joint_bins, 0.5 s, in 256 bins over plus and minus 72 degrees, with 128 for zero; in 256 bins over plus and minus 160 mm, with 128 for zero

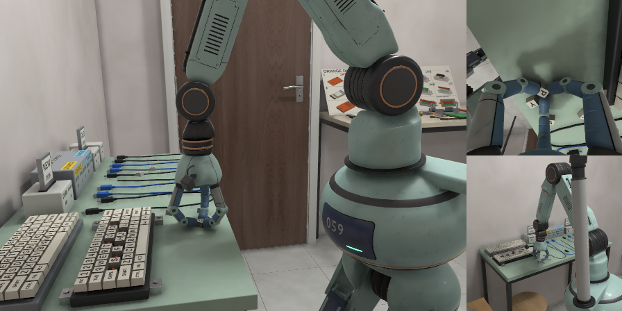R joints 18 25 128 8 20 42, 343 -118 853, 1 0 -100, 39 -92 0, 16, tips 0 -16 132, 13 7 132, -14 8 132. Torso joints 275. Base. Camera 646 564 1173, -48 -85 -23, -87 49 -2

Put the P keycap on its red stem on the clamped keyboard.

128 125 121 125 138 122 2 128 128 128 128 128 128 128 128 128 128 128 128 128
